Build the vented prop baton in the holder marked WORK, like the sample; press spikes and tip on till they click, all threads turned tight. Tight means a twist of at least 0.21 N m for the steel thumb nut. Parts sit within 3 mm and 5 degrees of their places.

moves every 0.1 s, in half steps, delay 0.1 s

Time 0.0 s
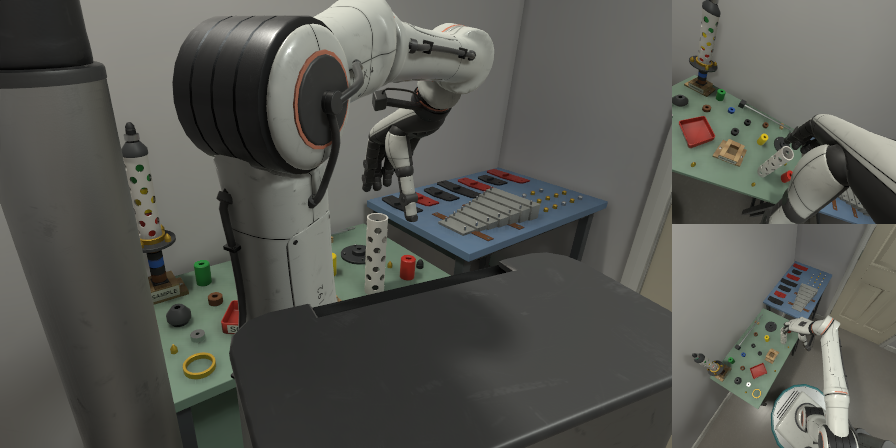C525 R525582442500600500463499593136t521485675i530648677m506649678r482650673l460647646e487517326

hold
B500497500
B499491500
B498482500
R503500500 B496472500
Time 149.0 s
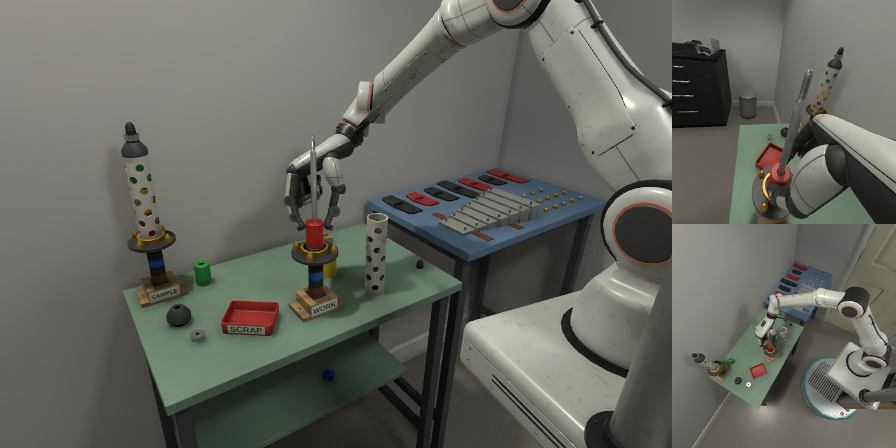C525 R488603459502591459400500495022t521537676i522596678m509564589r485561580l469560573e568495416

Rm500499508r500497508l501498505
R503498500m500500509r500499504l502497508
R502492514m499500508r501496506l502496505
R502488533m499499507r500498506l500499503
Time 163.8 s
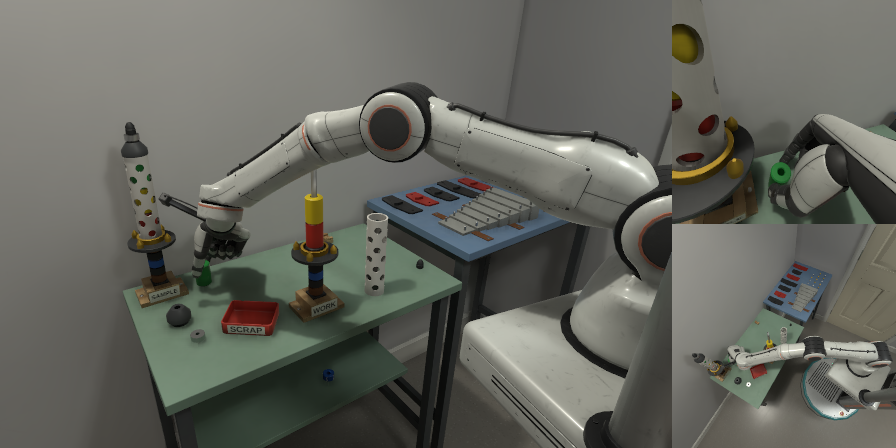C525 R417644484460591505512500599019t522538677i522595678m509562605r486557593l470555585e525538404

R504460499t501514496i502485496m500500495r500500496l501501496
R511440498t501515496m500500495r500500496l501501496
R523428493m500500496r500500496
R543410486m500500496r500500496l500501497
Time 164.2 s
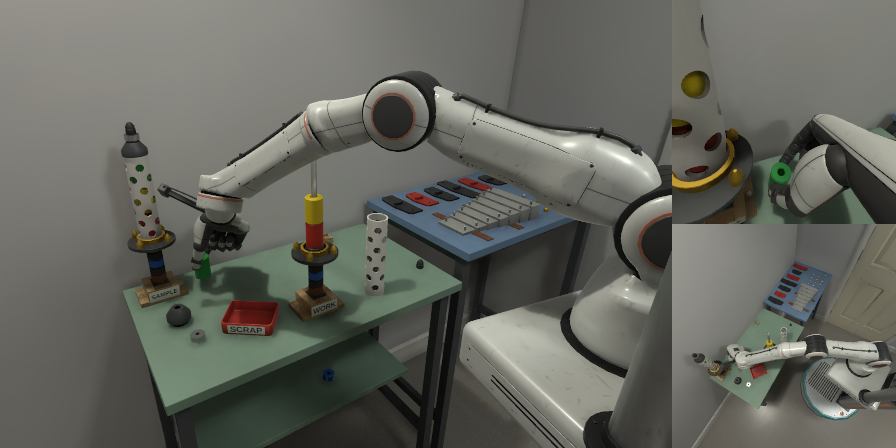C525 R418637483460591505512500599017t522539676i522593678m509562599r486557589l470556580e526533404

R559398480m500500496r500501496l500501497
R568392478
R570392476m500500496r499501496l500501497
R570392476m500500496r499501496l500501497
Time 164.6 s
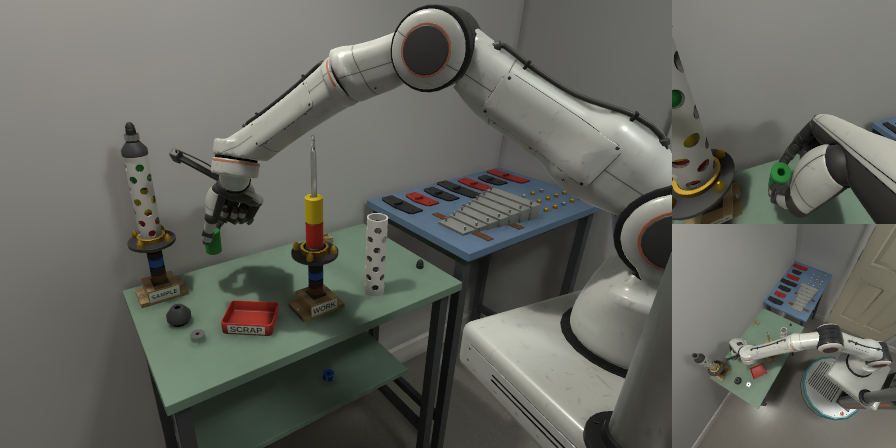C525 R429617480459591506513499599017t522539676i522593678m509562594r486558584l470558576e536511399

R570392476
R571392478m500501497r500502498l500501498
R571390478
R569390479
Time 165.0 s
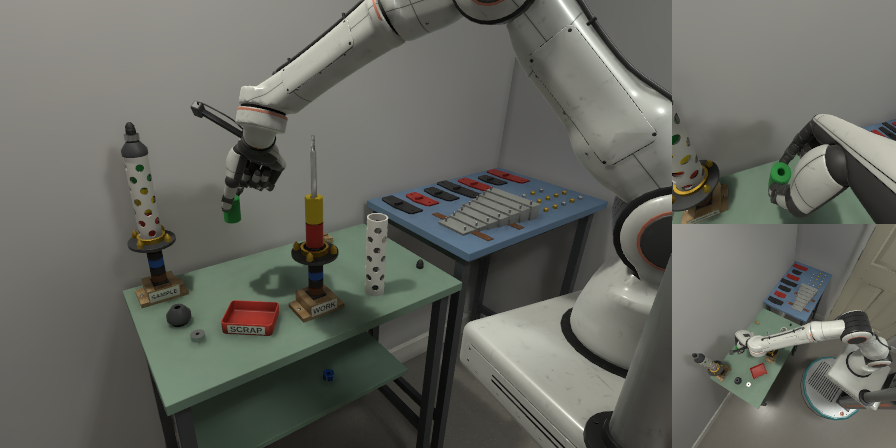C525 R444594475459591506513499599017t522539676i522593678m509562590r486559580l469559573e551492392

R569388479
R570390476
R571392475
R577394472
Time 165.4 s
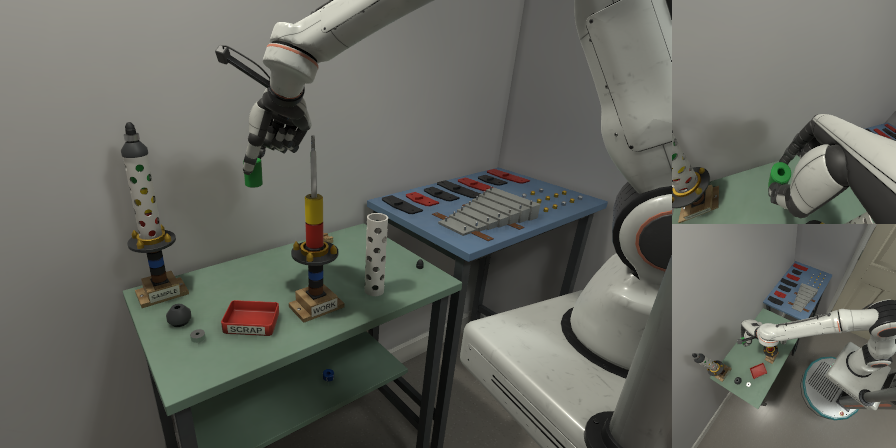C525 R458571471459591506513499599018t522539676i522593678m509563589r486560580l469559572e569479383

R580400470
R582408466
R583414464
R577428467
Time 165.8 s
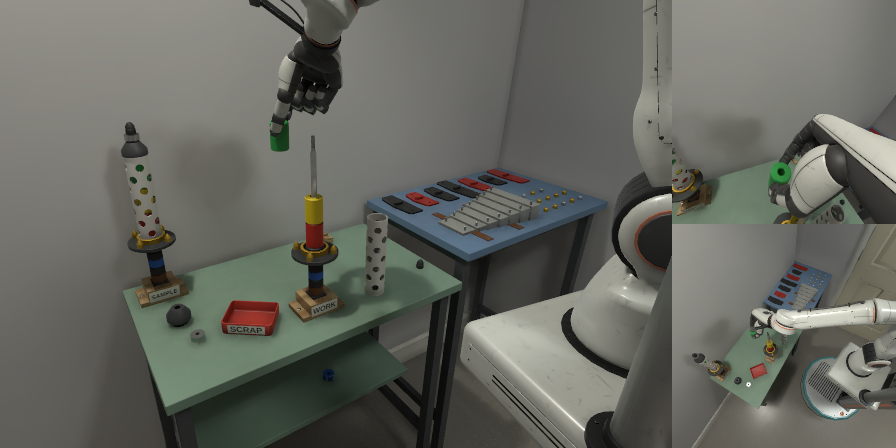C525 R474550465459591506513499599018t522539676i522593678m509563589r486560580l469559572e587473373

R563448472
R544474480
R529496488
hold
